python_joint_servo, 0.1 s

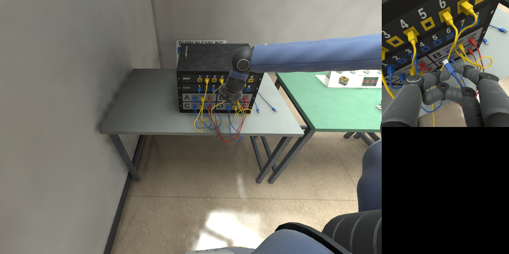R joints 100 56 -110 117 -70 -40 -77, 818 -404 1014, 60 -24 -76, -63 -73 -27, 0, tips 0 1 168, 15 25 177, -15 -24 120. Torso joints 753. Base. Head -14 46. Camera 134 -27 1569, 67 -16 -73, -24 -97 0
arm.servo_j([1.751, 0.985, -1.921, 2.043, -1.227, -0.705, -1.341])
arm.gripper.move(0.000)
arm.move_thumb(0.000, 0.001, 0.168)
arm.move_index(0.015, 0.025, 0.177)
arm.move_middle(-0.015, -0.024, 0.120)
torso.move(0.753)
base.move(0.000, 0.000, 0.000)
head.move(-0.239, 0.806)

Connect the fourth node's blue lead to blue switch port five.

arm.move_thumb(0.000, 0.016, 0.157)
arm.move_index(0.015, 0.001, 0.168)
arm.move_middle(-0.015, -0.025, 0.119)
head.move(-0.238, 0.806)
